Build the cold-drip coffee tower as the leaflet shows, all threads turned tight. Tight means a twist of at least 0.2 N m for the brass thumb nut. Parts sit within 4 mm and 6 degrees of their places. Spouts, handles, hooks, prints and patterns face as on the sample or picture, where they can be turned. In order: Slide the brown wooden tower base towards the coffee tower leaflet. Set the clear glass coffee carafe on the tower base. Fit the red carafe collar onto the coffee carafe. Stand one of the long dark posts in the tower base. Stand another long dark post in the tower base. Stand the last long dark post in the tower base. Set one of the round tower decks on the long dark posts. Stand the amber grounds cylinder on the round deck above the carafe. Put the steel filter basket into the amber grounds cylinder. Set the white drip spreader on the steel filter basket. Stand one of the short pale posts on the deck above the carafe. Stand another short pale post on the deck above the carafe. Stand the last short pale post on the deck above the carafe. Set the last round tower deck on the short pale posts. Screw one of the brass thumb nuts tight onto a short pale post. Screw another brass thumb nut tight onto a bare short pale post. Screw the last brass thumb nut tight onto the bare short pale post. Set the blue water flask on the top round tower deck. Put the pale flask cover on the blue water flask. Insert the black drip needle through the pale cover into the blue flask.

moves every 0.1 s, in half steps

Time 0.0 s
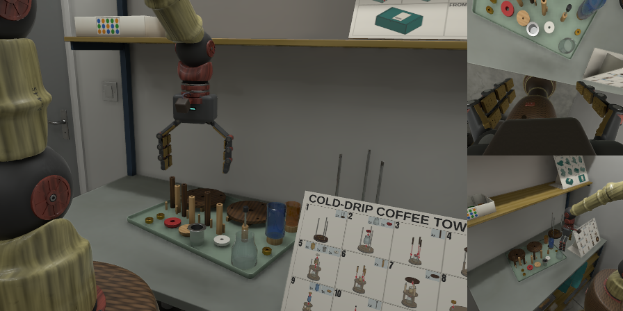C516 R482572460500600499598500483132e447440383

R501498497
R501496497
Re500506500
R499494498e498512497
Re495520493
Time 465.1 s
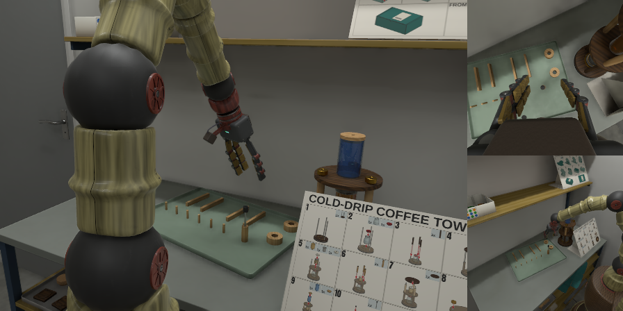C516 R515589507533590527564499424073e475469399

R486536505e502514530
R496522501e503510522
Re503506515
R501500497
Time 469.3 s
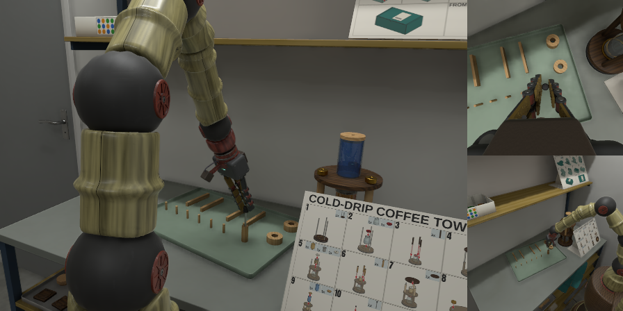C516 R514614507533591527565500424016e477479411

hold
hold
hold
R503482498
R503468498
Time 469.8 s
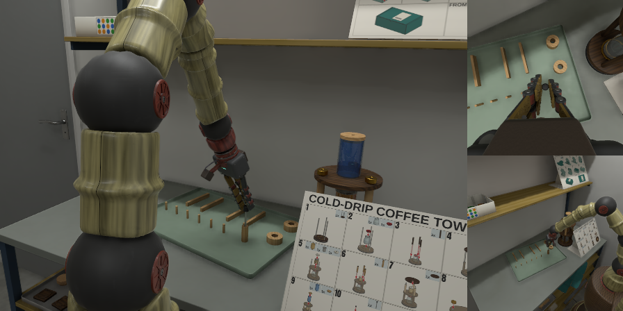C516 R514612507533590527565500424015e477478411

R501450497
R499440496
R501432497
R502430496
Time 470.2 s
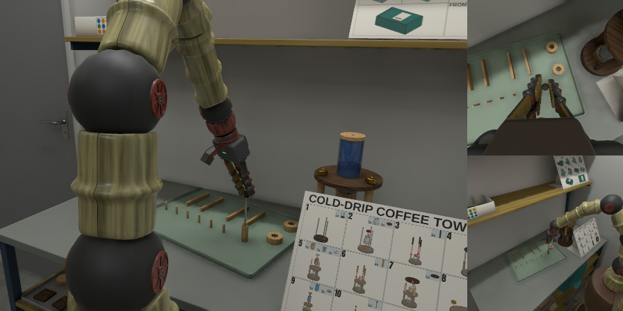C516 R514600507533590527565500424015e476474405

R513420494
R524406489
R536398482499496503500
R542398476499490503500
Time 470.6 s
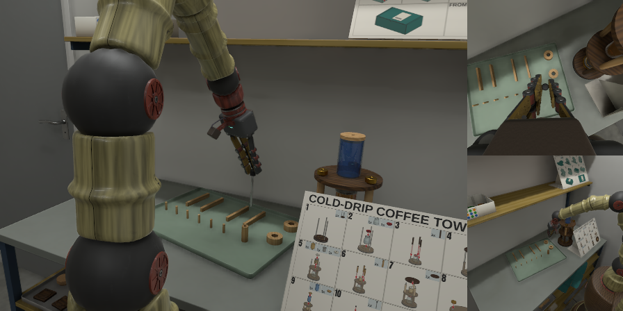C516 R520581505531591528566500425015e475469396

R547400473498484501500
R548402472498482501500
R549402469498480501500
R548402464499480498500
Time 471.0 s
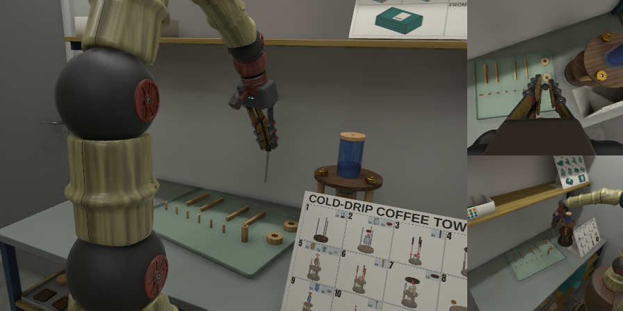C516 R530561499526591531576501435015e476464384

R546402461499480498500
R545404459499480498500
R545404459498480501500
R544406458498480501500
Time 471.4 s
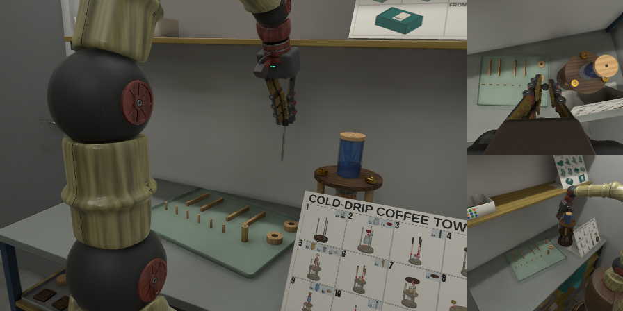C516 R539541491521592534585501447015e475462376

R545406459499480498500
R547406458499480498500
R549404462499480498500
R554406465499480498500
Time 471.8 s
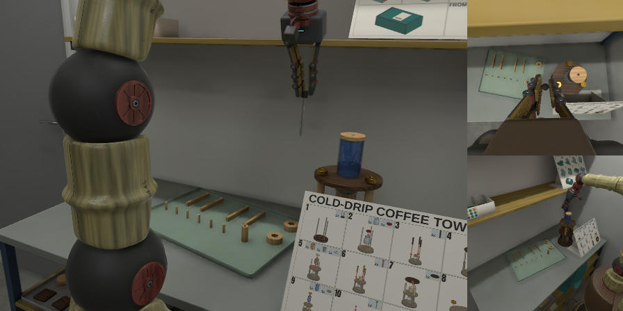C516 R549522483516592537592500460015e476461372

R560410474501482497500
R564412480502482499500
R567414485502480499500
R570416489501480497500
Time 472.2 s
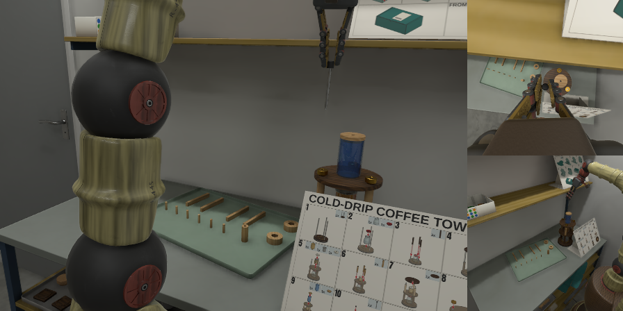C516 R563504480511591540596500473015e483461376

R568424492501484497500
R563432496502488499500
R552448498
R540462499500498500500
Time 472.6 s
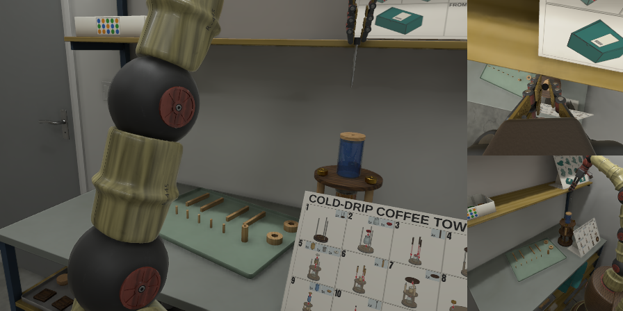C516 R576492479508591541598500481015e495465385

R524478500
R514492500
hold
hold
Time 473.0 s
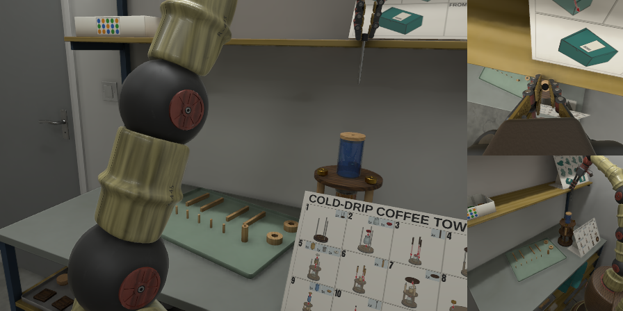C516 R579490479508591541598500481015e500467387

hold
hold
hold
R494498499
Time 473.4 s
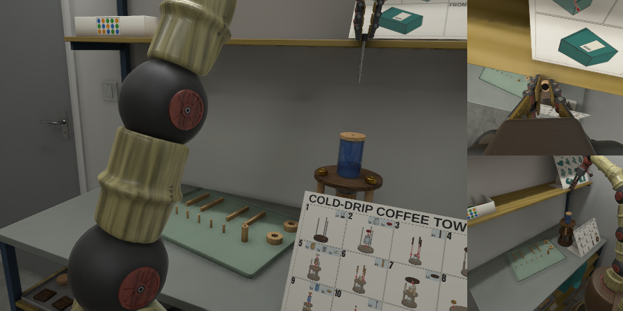C516 R579490480508591540598500481015e500467387

hold
R493496497
hold
hold
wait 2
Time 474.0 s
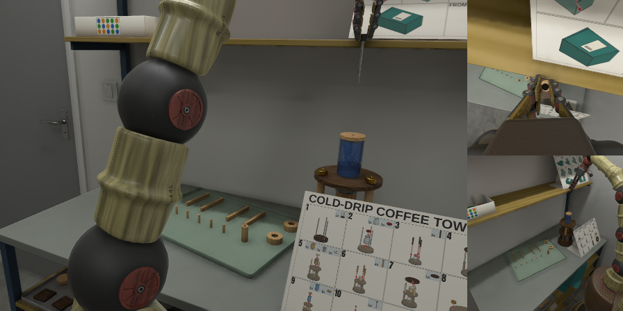C516 R579490480508591540598500481015e499467387

hold
hold
hold
R495494496
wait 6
R496508498
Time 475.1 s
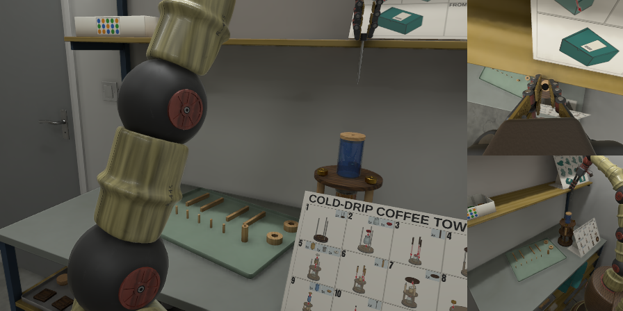C516 R579490479508591540598500481015e499467387

R498522497
R498534497
R498538497
R500552500
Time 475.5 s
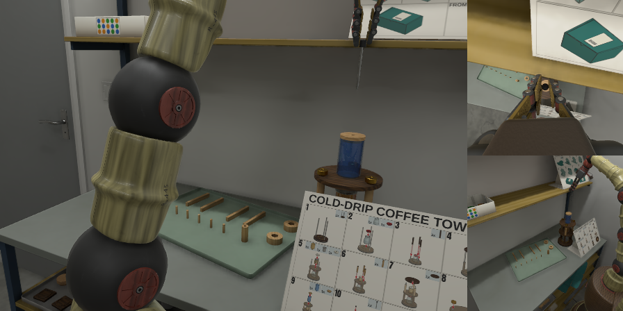C516 R578494479509590542598499481015e497466385

R505562504496500501500
R509578503
R516588506
R514564510
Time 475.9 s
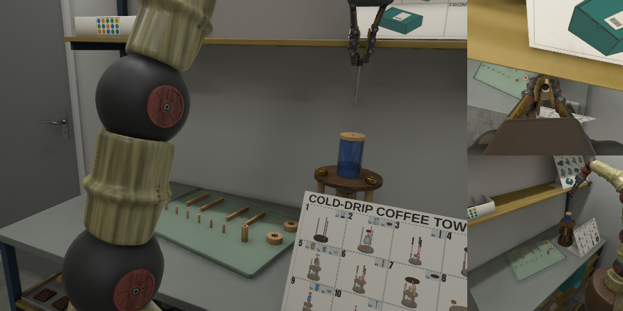C516 R579507480508591541598499481015e495466384

R499538496
R491530487
R490530490
R496530498
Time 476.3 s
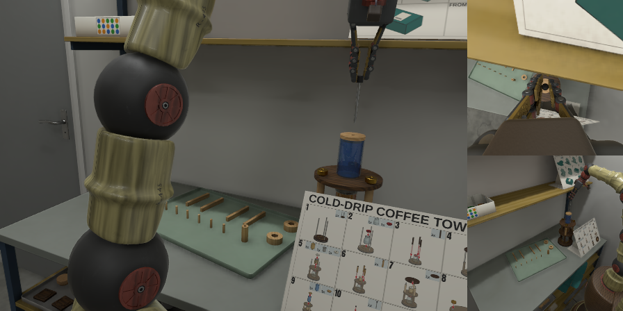C516 R579515479509591541598499481015e493465382

R501524502
R500510500
hold
hold
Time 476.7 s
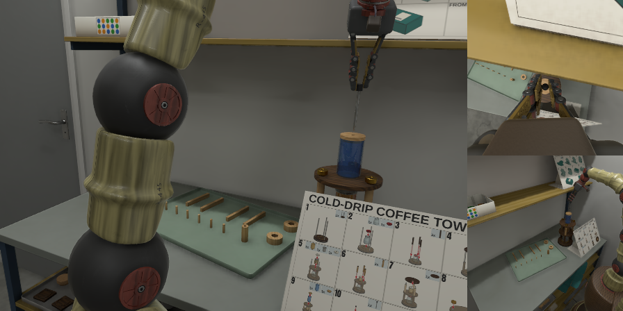C516 R579519480508591540598499481015e493465382

hold
hold
hold
R497498499
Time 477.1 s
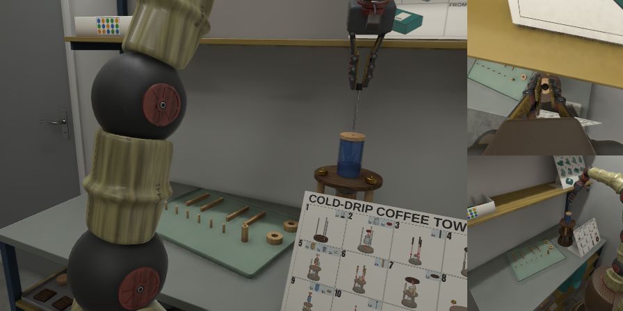C516 R579519479509591540598499481015e493465382

hold
hold
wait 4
R496498498
R496500498
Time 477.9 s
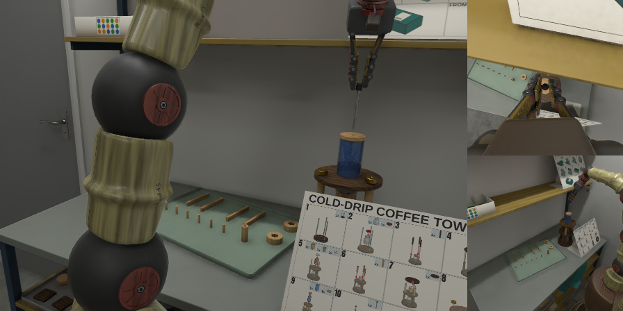C516 R579519479509591540598499481015e493465382

R495502496
R495502496
R498504497
R498506497
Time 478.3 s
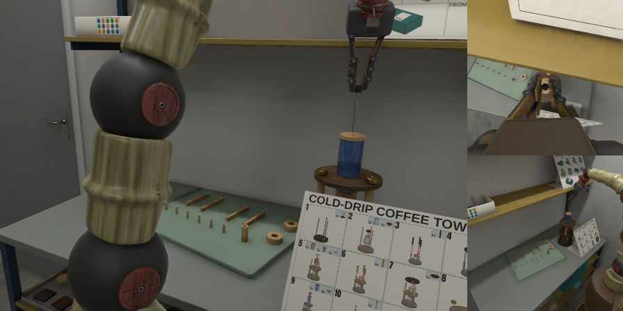C516 R579520479509591540598499481015e493465382

R498508497
R496506498
R496504498
hold
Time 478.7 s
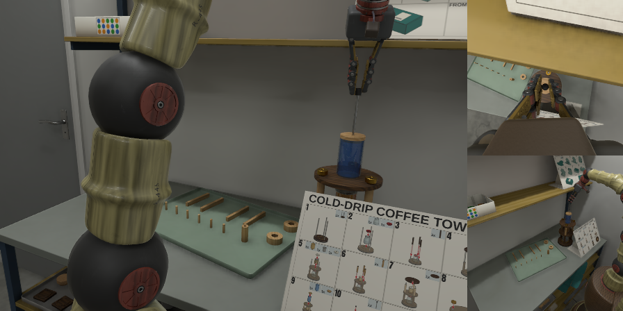C516 R579522479509591541598499481015e493465382

hold
hold
R497514499
R497532499
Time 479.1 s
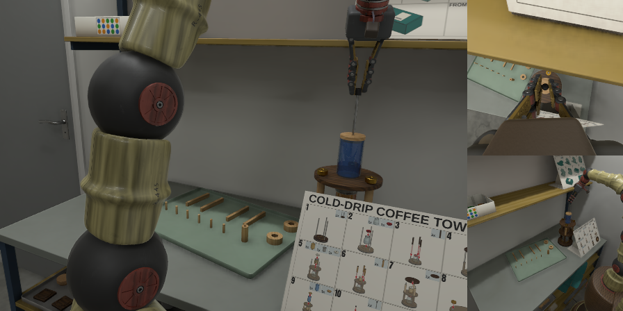C516 R579522479509591541598499481015e493465382

R497562499
R500592500
R502600503
R500594500
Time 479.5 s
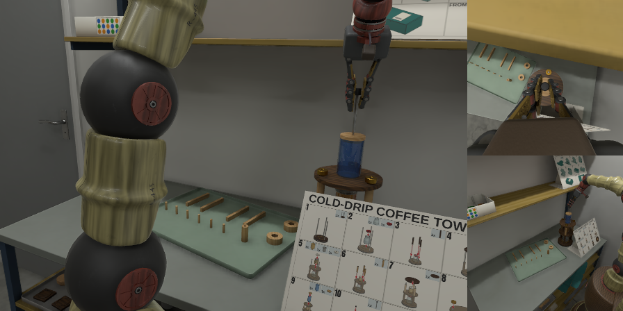C516 R579533479510590542598498481014e493465382

R499588498
R500566500
R499526496
R496504491
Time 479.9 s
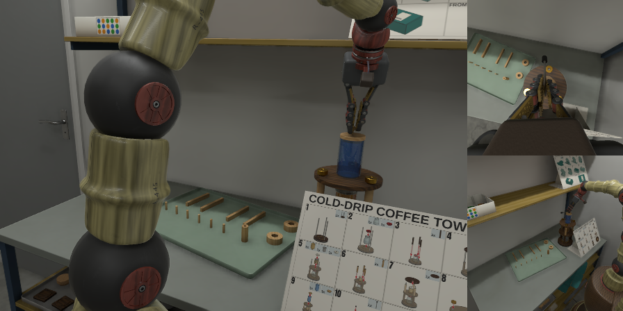C516 R579546480508591540598499481007e494466383

hold
hold
hold
hold
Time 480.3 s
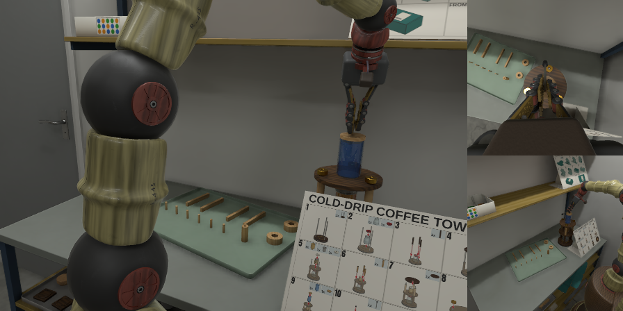C516 R579546479509591540598499481007e494466382

R498496497
hold
hold
hold
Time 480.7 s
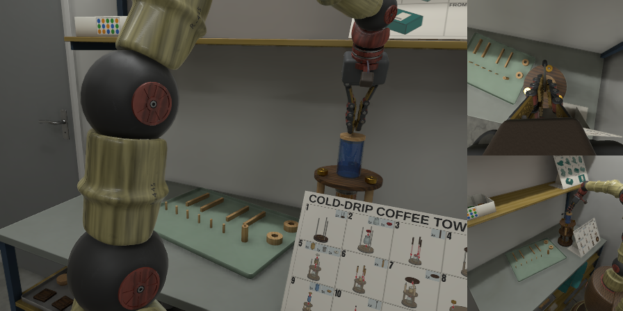C516 R579546479509591540598499481007e494466382

hold
hold
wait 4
R496496498500500500495
hold
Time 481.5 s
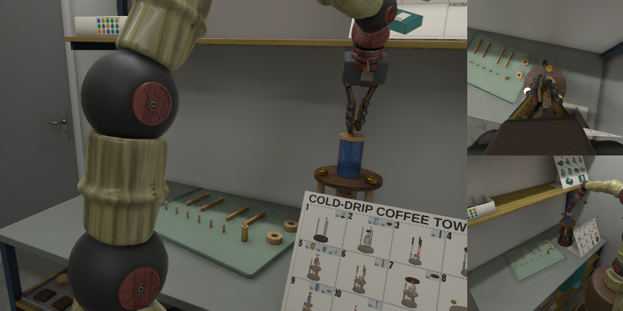C516 R579546479508591540598499481007e494466382

hold
hold
hold
hold
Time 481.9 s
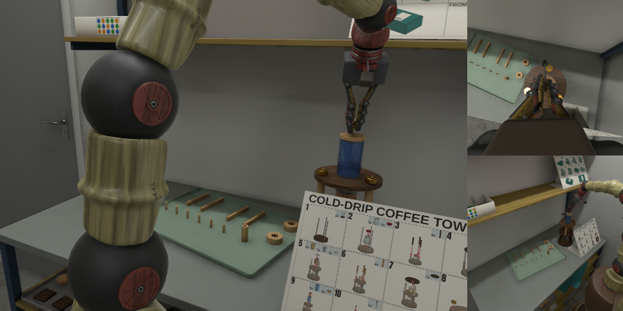C516 R579546479508591540598499481005e494466382

hold
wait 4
R497484499
R496472498
R493466497
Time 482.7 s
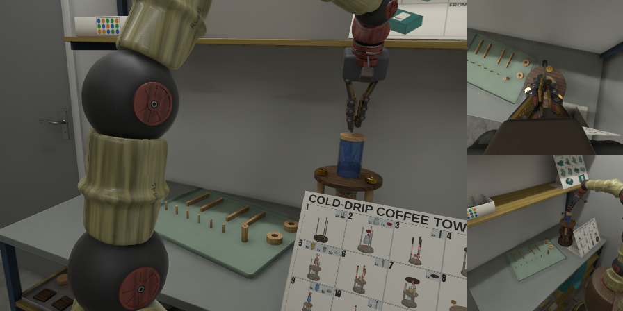C516 R579543479508591540598499481005e493466382

R487474499
R467490501
R440506505
R412522507
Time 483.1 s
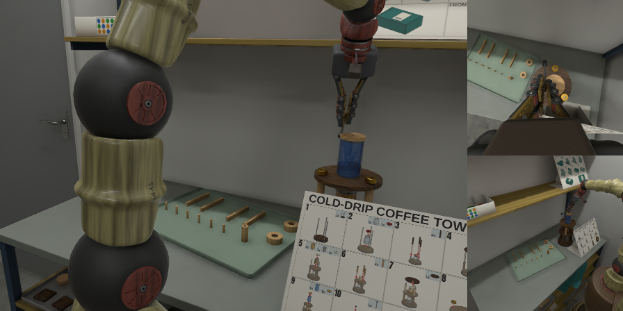C516 R571542480509591540598499481005e489465380

R396532508
R390540510
R391542511501502502500
R393546513504504502500
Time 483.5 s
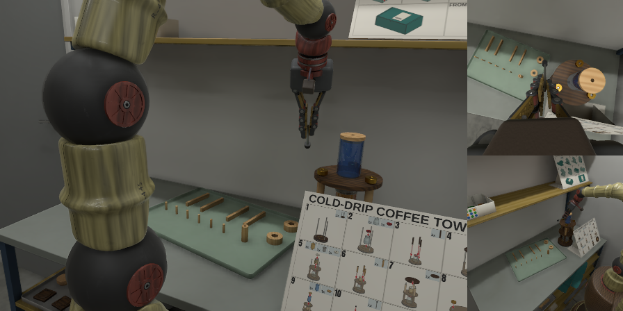C516 R548551482510591541598499479005e479463374

R394546515506508501500
R394544515507510500500
R394542515509512499500
R395544516509514499500
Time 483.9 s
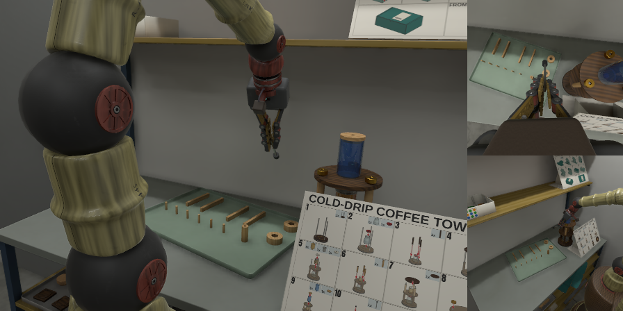C516 R526561486515588544596498471005e471462368

R396546518512514499500
R397548520512514499500
R399546519511514498500
R399546519511514498500
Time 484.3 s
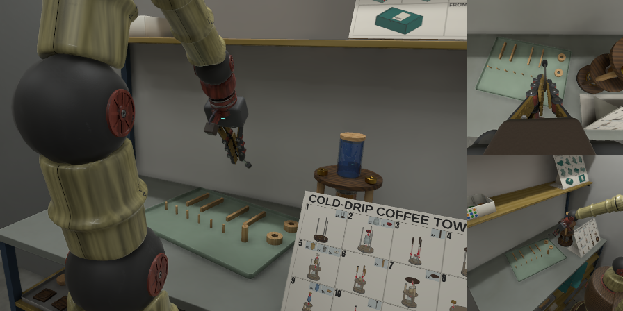C516 R504571490522584549592498461005e468463365

R400548520512514497500
R400550520512514497500
R401550522515514497500
R403552521515514497500
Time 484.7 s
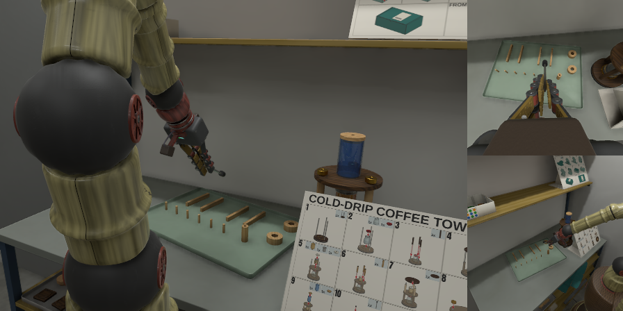C516 R483582495530579553588499452005e467468369

R403554521515514494500
R404554520514514493500
R406556518517514493500
R408558517517514493500
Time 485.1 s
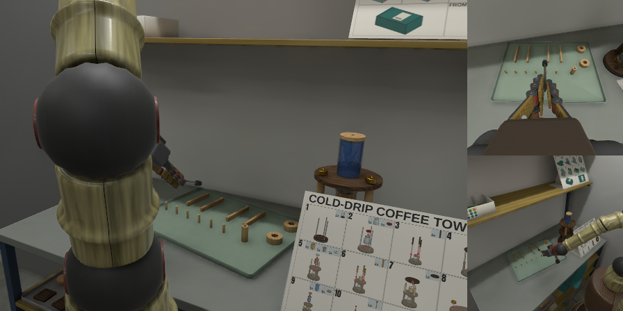C516 R462595499541571558582499443005e461478379

R409562516516514491500
R411564515515514490500
R413568514516514489500
R414572513516512489500
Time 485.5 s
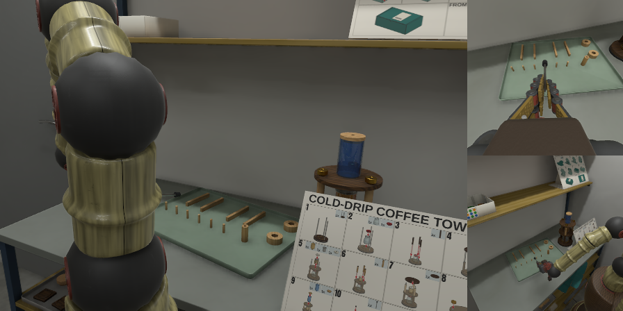C516 R443609503553560560575499434005e447491395

R417574511516512489500
R425574508512508492500
R434574506508506494500
R449564503
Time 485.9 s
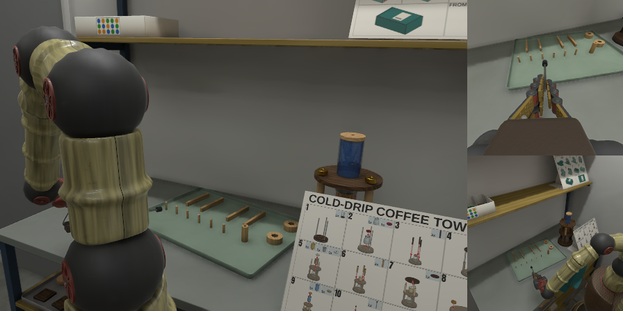C516 R428625505561552560571499429005e431507407

R464552500
R480534499501498502500
R492522498
Re507540488
